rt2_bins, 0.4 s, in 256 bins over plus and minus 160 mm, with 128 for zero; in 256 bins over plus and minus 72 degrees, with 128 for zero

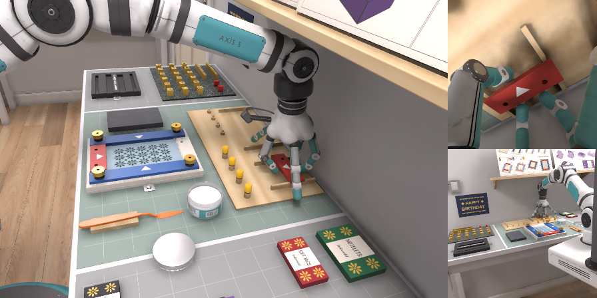R 731 -265 23, 12 -4 -99, 95 -29 12, 48, tips 0 -32 147, 113 -36 129, 18 26 147, -19 26 147, -113 -37 129. Base. Camera 230 -668 462, 51 66 -55, 81 -58 6

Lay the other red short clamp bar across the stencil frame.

0 129 127 126 130 136 128 205 128 134 128 128 128 128 125 124 128 131 124 128 128 128 128 128 128 128
